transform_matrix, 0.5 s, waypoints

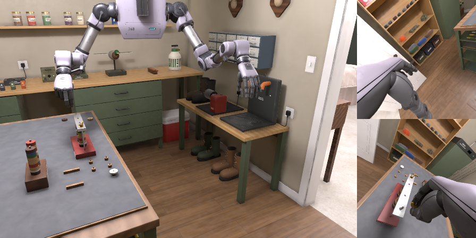R 468 -384 211, 0 0 -100, 100 8 0, 5, tips 16 35 124, 21 54 125, 5 56 126, -12 43 56, -28 40 51. L 592 425 254, 0 0 -100, -100 0 0, 96, tips 15 12 123, 26 -105 124, 5 -106 125, -16 -106 122, -40 -102 103. Base. Camera 1714 -135 584, -91 20 -36, 21 98 0
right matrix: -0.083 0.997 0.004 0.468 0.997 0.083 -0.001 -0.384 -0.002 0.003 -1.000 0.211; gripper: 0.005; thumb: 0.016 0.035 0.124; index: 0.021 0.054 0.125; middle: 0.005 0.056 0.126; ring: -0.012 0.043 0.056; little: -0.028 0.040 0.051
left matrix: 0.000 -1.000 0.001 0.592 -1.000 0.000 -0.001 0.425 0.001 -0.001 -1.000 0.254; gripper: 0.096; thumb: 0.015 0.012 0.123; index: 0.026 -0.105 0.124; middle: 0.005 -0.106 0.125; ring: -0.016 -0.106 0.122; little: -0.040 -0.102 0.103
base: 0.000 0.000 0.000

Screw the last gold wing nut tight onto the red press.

right matrix: -0.083 0.997 0.003 0.467 0.997 0.083 -0.001 -0.384 -0.001 0.003 -1.000 0.201; gripper: 0.000; thumb: 0.016 0.048 0.120; index: 0.021 0.049 0.123; middle: 0.005 0.047 0.121; little: -0.027 0.039 0.052
